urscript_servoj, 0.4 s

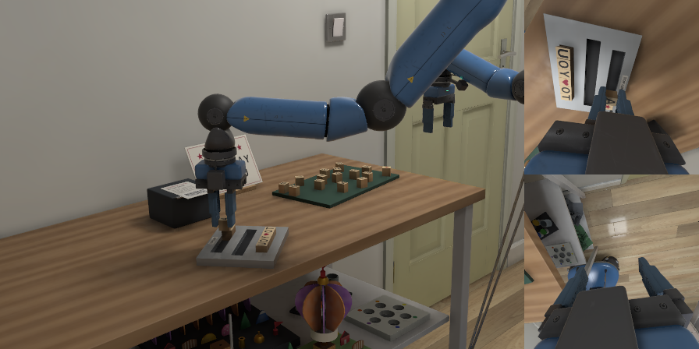R joints 9 21 89 0 -110 -9, 549 -291 98, 0 0 -100, 0 -100 0, 94. L joints 46 33 63 0 -96 82, 463 607 60, 0 0 -100, 80 61 0, 21. Torso joints 707. Base. Camera -536 1363 505, 73 -63 -27, -66 -75 -4
servoj([0.1595, 0.3669, 1.5574, -0.0001, -1.9246, -0.1595]) # right
rq_move(0) # right
servoj([0.7952, 0.5729, 1.1030, -0.0026, -1.6740, 1.4257]) # left
rq_move(197) # left
set_torso([0.707])
set_base([0.000, 0.000, 0.0000])

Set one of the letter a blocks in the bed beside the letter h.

servoj([0.7945, 0.5773, 1.0296, -0.0024, -1.6058, 1.4248]) # left
rq_move(254) # left
set_base([0.000, 0.000, -0.0001])
